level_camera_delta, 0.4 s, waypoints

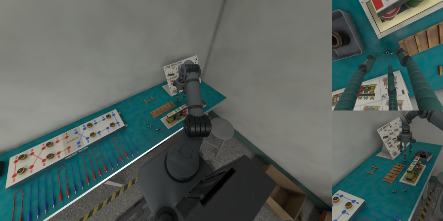R 129 756 741, 0 100 0, -60 -1 -80, 62. Camera 828, 0 79 61, 100 0 0

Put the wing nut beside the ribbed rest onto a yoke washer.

R500520503502502500500
